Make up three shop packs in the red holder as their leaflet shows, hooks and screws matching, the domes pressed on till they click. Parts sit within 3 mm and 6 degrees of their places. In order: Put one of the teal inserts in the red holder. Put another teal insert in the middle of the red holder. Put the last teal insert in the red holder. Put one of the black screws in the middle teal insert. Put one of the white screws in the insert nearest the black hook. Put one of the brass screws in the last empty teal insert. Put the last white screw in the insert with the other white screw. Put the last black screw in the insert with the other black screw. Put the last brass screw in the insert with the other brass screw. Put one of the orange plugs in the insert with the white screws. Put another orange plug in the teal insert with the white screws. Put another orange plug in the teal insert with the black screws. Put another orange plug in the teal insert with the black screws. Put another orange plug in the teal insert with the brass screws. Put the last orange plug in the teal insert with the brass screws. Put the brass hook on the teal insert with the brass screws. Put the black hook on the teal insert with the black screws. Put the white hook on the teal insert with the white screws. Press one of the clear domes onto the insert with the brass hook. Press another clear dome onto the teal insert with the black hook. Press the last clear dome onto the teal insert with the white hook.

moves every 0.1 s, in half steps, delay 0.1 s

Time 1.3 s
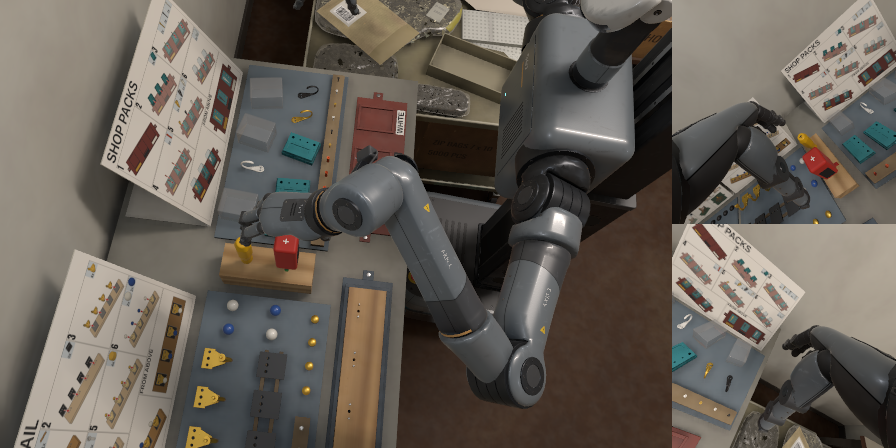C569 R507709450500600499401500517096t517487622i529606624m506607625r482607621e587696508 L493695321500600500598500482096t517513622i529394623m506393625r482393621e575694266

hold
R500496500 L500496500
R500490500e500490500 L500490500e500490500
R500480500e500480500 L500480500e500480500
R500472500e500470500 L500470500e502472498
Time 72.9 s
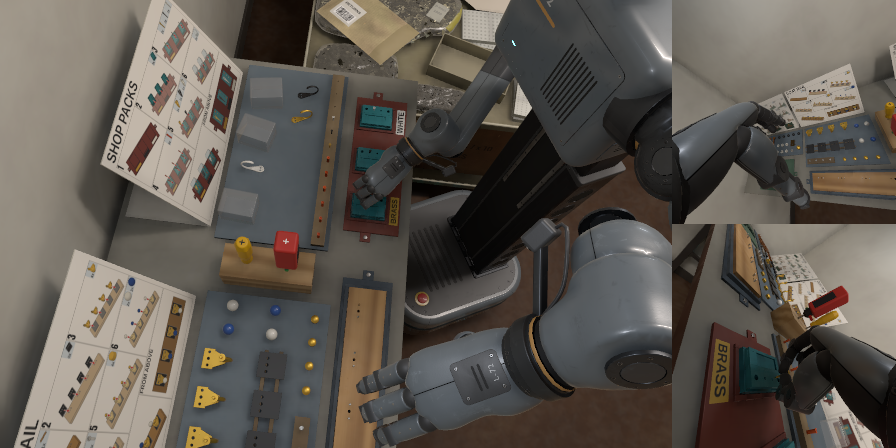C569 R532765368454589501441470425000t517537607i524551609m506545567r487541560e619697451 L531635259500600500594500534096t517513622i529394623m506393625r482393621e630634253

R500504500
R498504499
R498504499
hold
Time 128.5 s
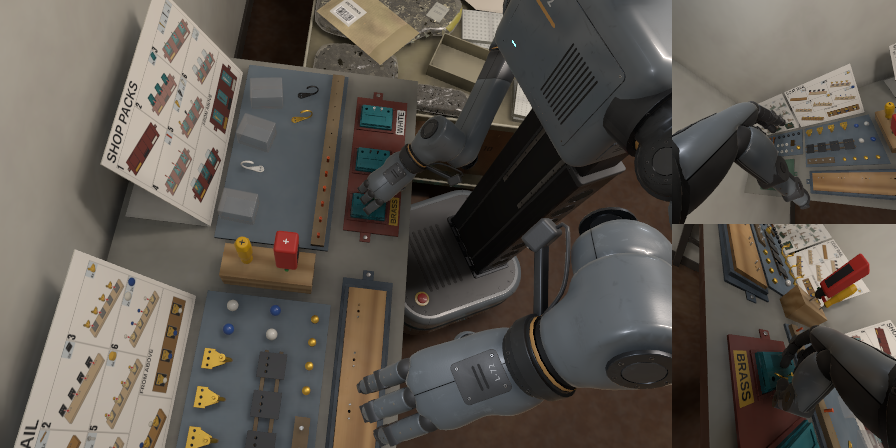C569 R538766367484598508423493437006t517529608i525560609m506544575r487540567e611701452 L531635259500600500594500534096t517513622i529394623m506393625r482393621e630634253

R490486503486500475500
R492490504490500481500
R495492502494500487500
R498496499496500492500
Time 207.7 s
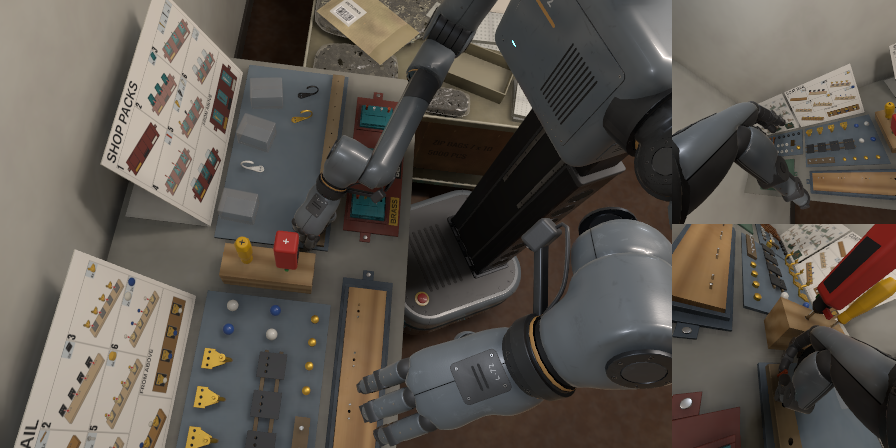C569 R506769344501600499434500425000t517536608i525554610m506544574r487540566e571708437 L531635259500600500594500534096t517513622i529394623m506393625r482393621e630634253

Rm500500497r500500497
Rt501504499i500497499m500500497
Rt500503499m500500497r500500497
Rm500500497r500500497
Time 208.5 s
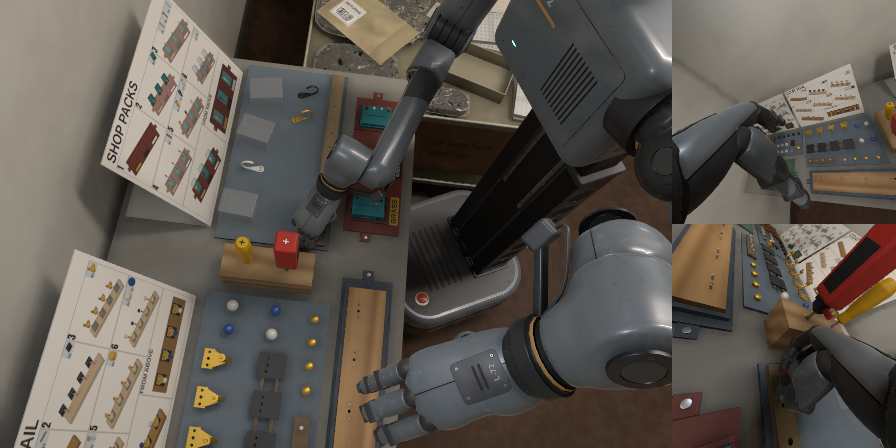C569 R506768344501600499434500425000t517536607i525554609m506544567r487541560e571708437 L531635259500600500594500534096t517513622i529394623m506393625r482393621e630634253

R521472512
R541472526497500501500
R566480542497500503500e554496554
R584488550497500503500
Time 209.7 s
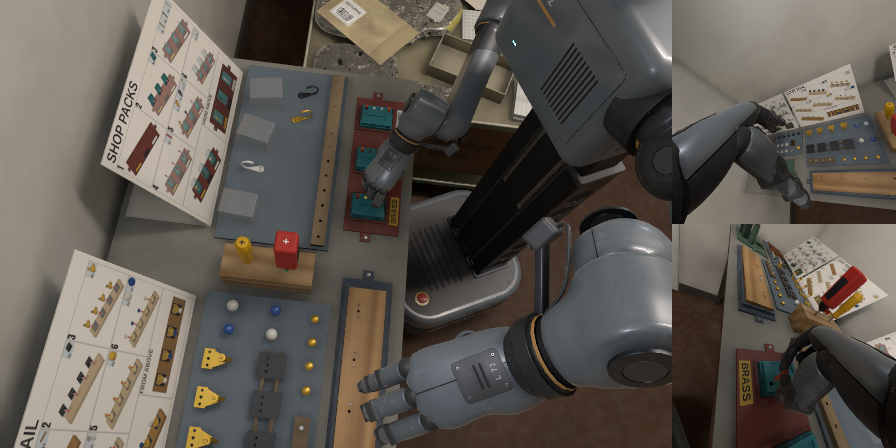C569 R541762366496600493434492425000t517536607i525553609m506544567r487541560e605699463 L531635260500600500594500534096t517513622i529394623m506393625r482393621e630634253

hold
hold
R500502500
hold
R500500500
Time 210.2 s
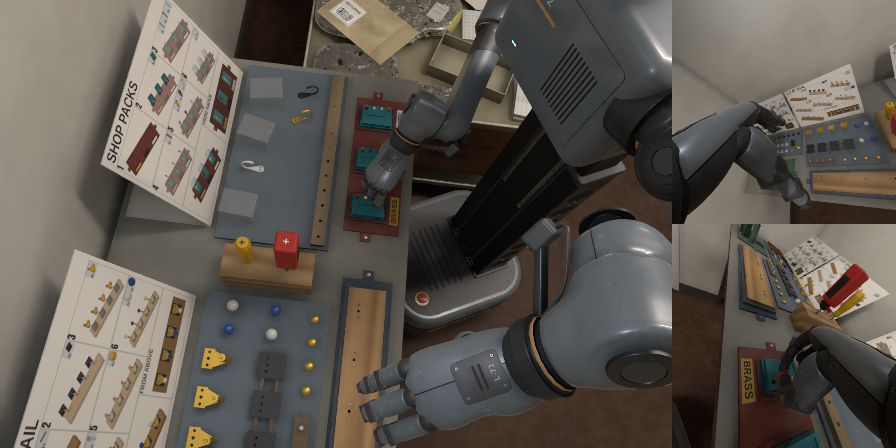C569 R541763366497600493434492425000t517536607i525553609m506544567r487541560e605699462 L531635260500600500594500534096t517513622i529394623m506393625r482393621e630634253

hold
hold
R499502502499500504500
R499506502497500507500
R499508502497502507500
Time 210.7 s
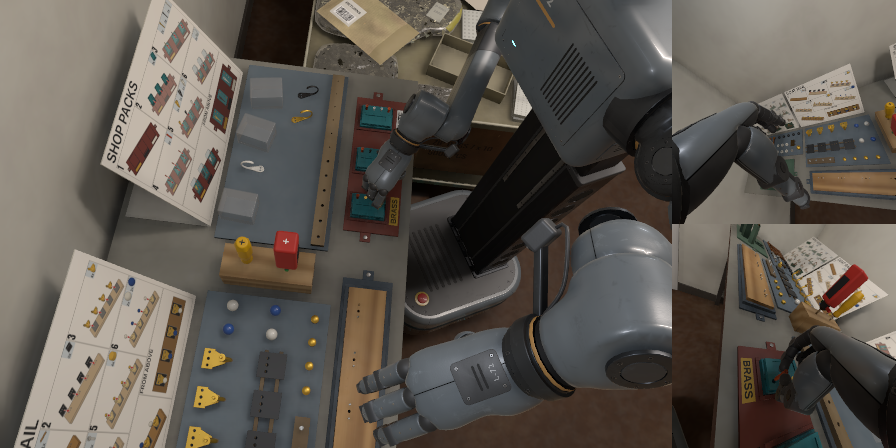C569 R541763367494599492434490425000t517536607i525553609m506544567r487541560e606698462 L531635260500600500594500534096t517513622i529394623m506393625r482393621e630634253

R499508502500502506500
R500508500
R500506500
R500504500
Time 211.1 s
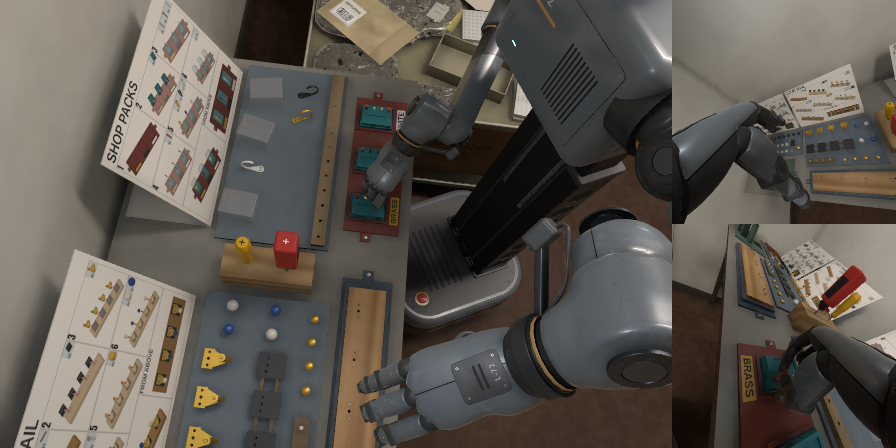C569 R541765367491599492434488426000t517536607i525553609m506544567r487541560e608698461 L531635259500600500594500534096t517513622i529394623m506393625r482393621e630634253

R500502500
hold
hold
R500508500
R500514500
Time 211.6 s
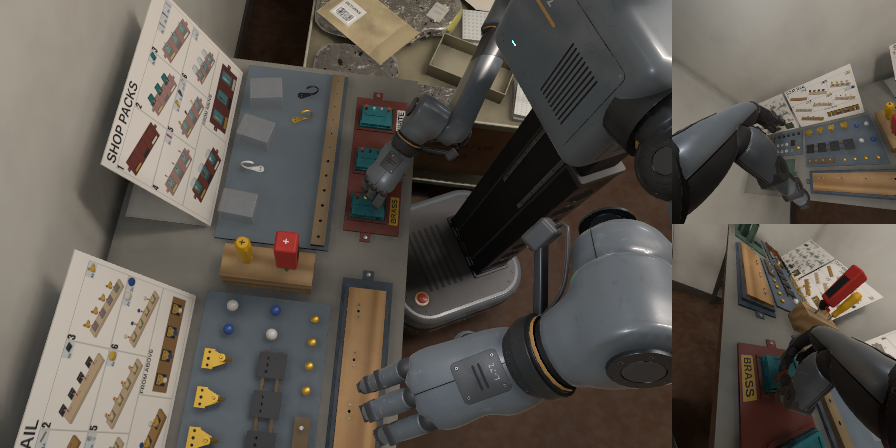C569 R541766367491599492434488426000t517536607i525553609m506544567r487541560e608698461 L531635260500600500594500534096t517513622i529394623m506393625r482393621e630634253

R500514500
R500512500t501502500
Rt500501500i500499500
Rt500499500i500501500
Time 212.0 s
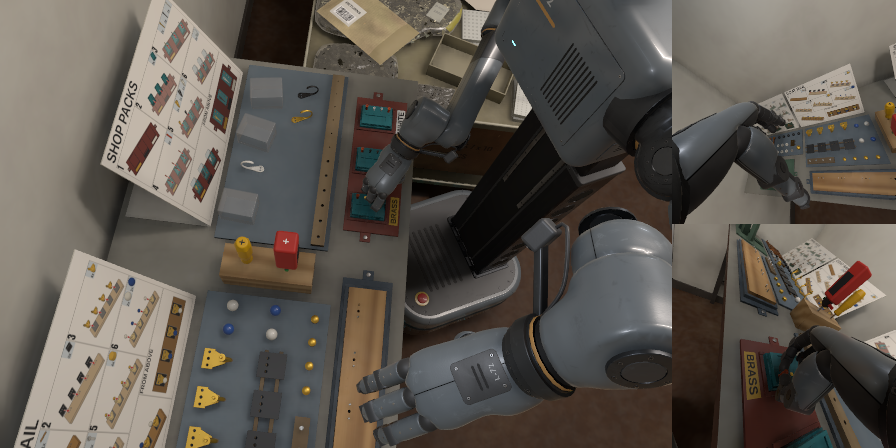C569 R541769367491599492434488426000t517536607i525553609m506544567r487541560e609699460 L531635260500600500594500534096t517513622i529394623m506393625r482393621e630634253

Rt500499500
Rt500498500i500502500
Rt500497500i500503500
Rt500495500i500506500m500500501r500500501
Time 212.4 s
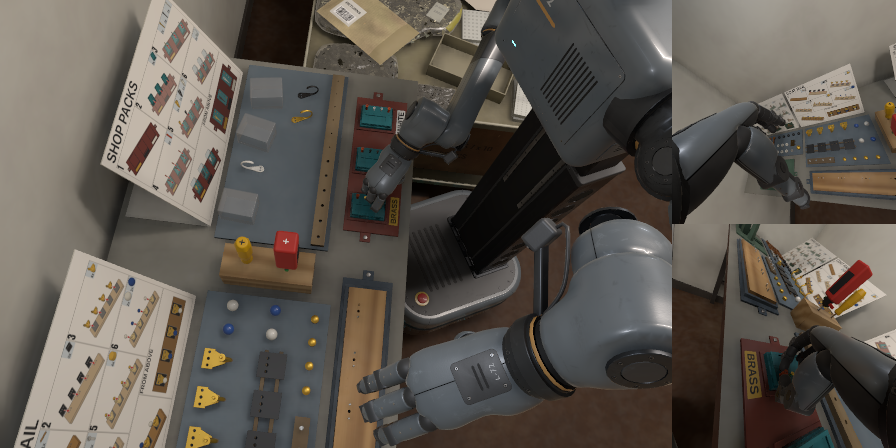C569 R541768367491599492434488426000t517534608i525556609m506544567r487541560e609699460 L531635260500600500594500534096t517513622i529394623m506393625r482393621e630634253

Rt500497500m500500504r500499504
Rt500499500m500500505r500499505
Rm500500505r500499504
Rm500500504r500500503
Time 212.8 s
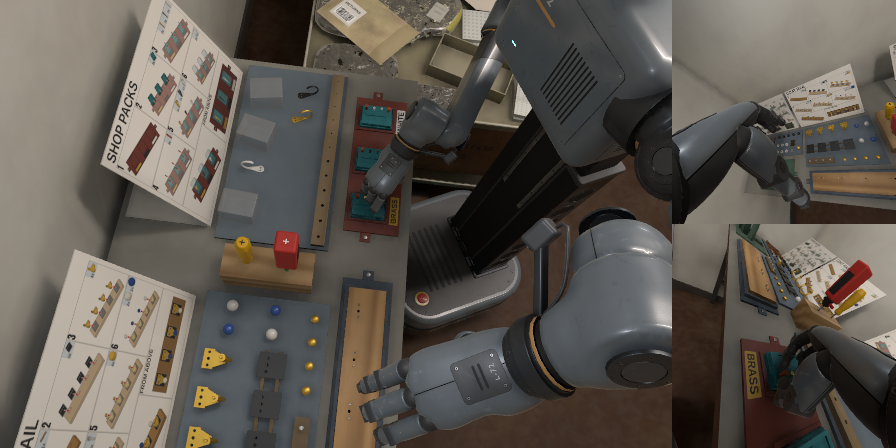C569 R541768367491599492434488426005t517531607i525561609m506544571r487540564e609699460 L531635260500600500594500534096t517513622i529394623m506393625r482393621e630634253

hold
hold
R497486501
R495472507500498500500t500499500i500501499
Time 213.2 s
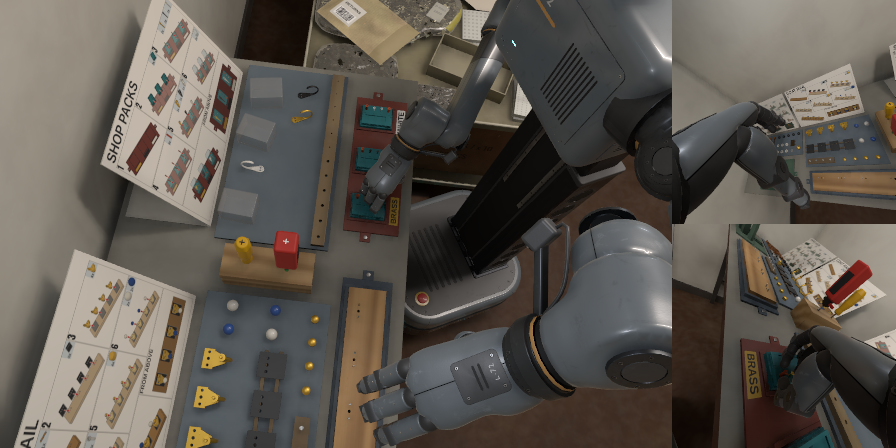C569 R540767367491599492434488426004t517531607i525561609m506544574r487540566e608699460 L531635259500600500594500534096t517513622i529394623m506393625r482393621e630634253

R479468526500494500500
R462472550501490498500i500501500
R447482568503488497500
R440490576503486497500
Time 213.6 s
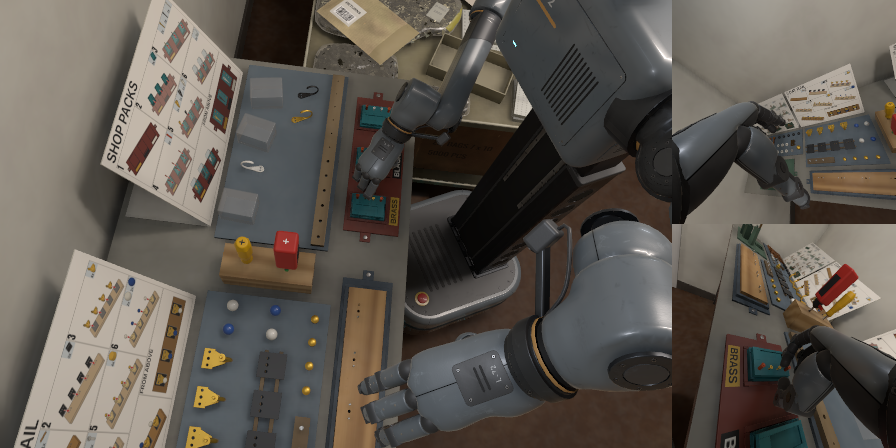C569 R533762377492599492439489421006t517531607i525562609m506544574r487540566e598695473 L531635259500600500594500534096t517513622i529394623m506393625r482393621e630634253

R438492579503486497500
R438492579504486495500
R439492578504486495500
R441492578503484497500
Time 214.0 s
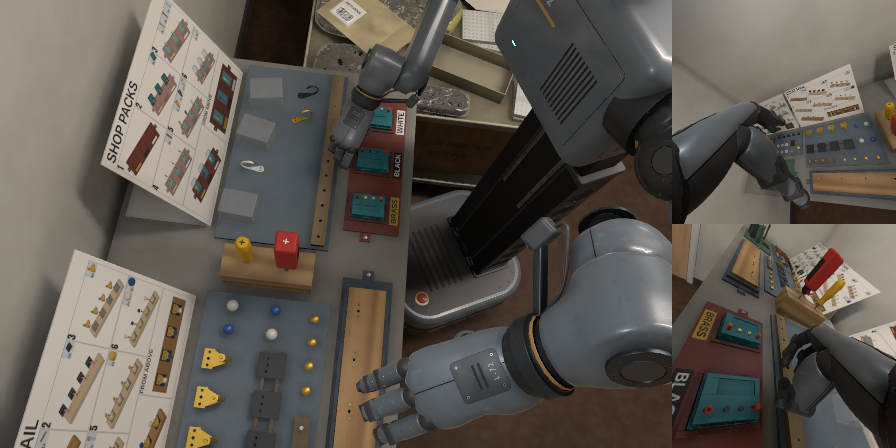C569 R520760394496600494448493415006t517531607i525562609m506544574r487540566e578681488 L531635260500600500594500534096t517513622i529394623m506393625r482393621e630634253

R440492580505484498500
R438494579505486498500
R438494579504486495500
R442492576504486495500
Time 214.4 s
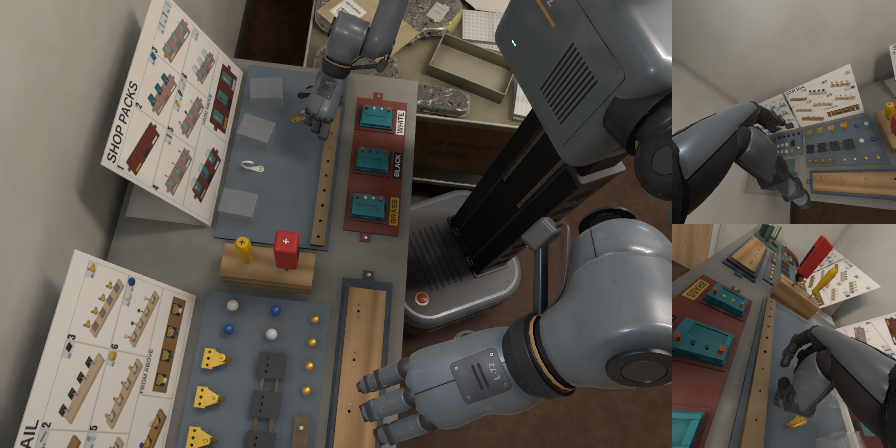C569 R507759412498600497459497409006t517531607i525562609m506544574r487540566e558659495 L531635260500600500594500534096t517513622i529394623m506393625r482393621e630634253

R451492563503490497500
R463496548503494499500
R472496541503496499500e457452484
R477496534501496498500e469466486
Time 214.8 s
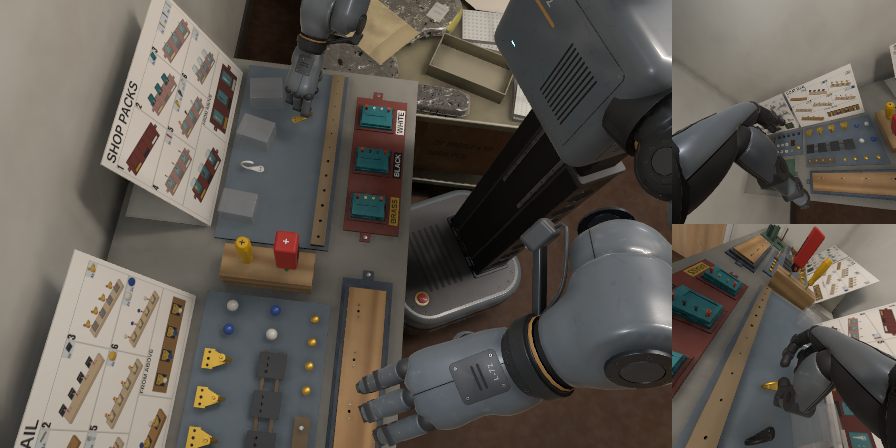C569 R497758425499600499466499406006t517531607i525562609m506544574r487540566e545644492 L531635259500600500594500534096t517513622i529394623m506393625r482393621e630634253

R482498525501496498500e482482491
R491500514
R495504507501498498500
hold
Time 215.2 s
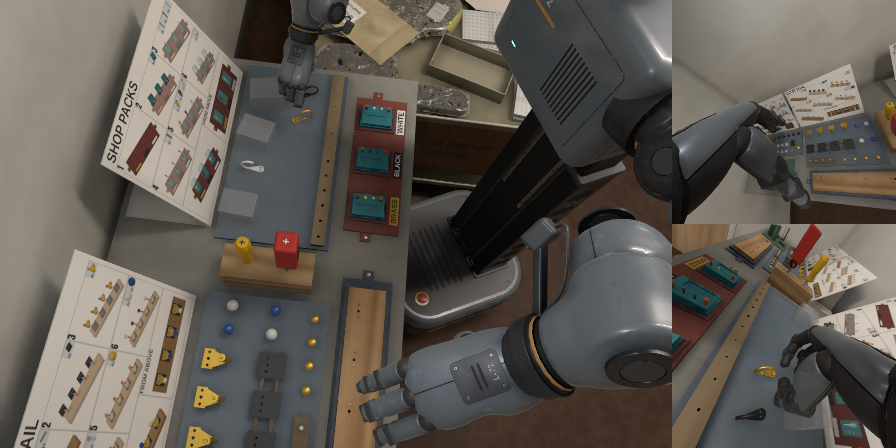C569 R495758427500600499467499405006t517531607i525562609m506544574r487540566e543642491 L531635260500600500594500534096t517513622i529394623m506393625r482393621e630634253

R500502500
hold
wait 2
R505508487
R509518476501502498500
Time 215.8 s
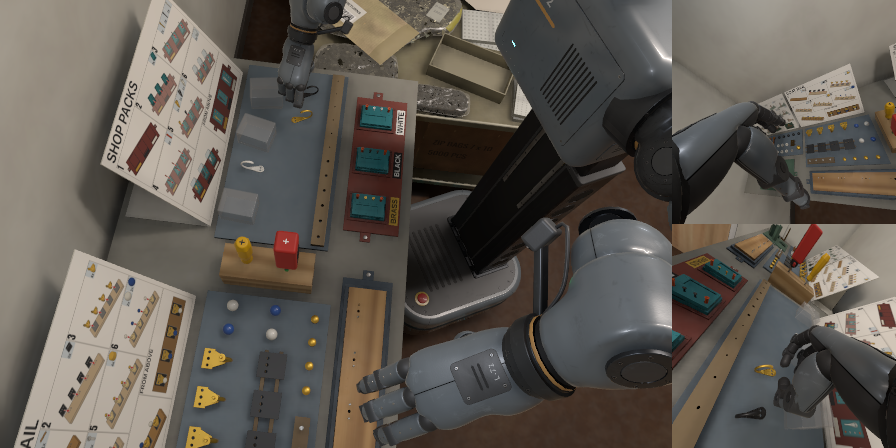C569 R495759427500600499467499405006t517531607i525562609m506544574r487540566e542643491 L531635260500600500594500534096t517513622i529394623m506393625r482393621e630634253

R510528474
R508534478
R507530488
R501520498
